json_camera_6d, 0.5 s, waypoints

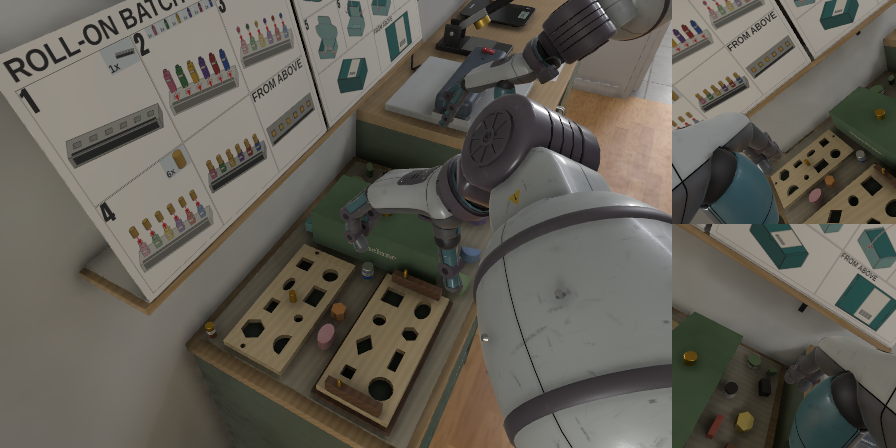R 284 -189 943, 2 71 70, -79 -42 45, 119, tips 21 -14 152, 30 130 154, 6 130 155. L 89 39 616, 2 71 70, 78 43 -46, 116, tips 22 14 152, 28 -130 154, 6 -115 154. Camera 783, -2 -71 -70
{"right": {"position": [0.284, -0.189, 0.943], "rotation": [-0.617, 0.564, -0.549, -0.787, -0.422, 0.451], "gripper": 0.119, "thumb": [0.021, -0.014, 0.152], "index": [0.030, 0.130, 0.154], "middle": [0.006, 0.130, 0.155]}, "left": {"position": [0.089, 0.039, 0.616], "rotation": [0.624, -0.560, 0.546, 0.781, 0.425, -0.457], "gripper": 0.116, "thumb": [0.022, 0.014, 0.152], "index": [0.028, -0.130, 0.154], "middle": [0.006, -0.115, 0.154]}}

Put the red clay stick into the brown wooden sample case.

{"right": {"position": [0.284, -0.190, 0.943], "rotation": [-0.617, 0.563, -0.549, -0.787, -0.423, 0.450], "gripper": 0.119, "thumb": [0.021, -0.014, 0.152], "index": [0.030, 0.130, 0.154], "middle": [0.006, 0.130, 0.155]}, "left": {"position": [0.088, 0.038, 0.615], "rotation": [0.624, -0.560, 0.546, 0.781, 0.426, -0.456], "gripper": 0.085, "thumb": [0.022, 0.014, 0.152], "index": [0.021, -0.130, 0.153], "middle": [0.009, -0.054, 0.094]}}
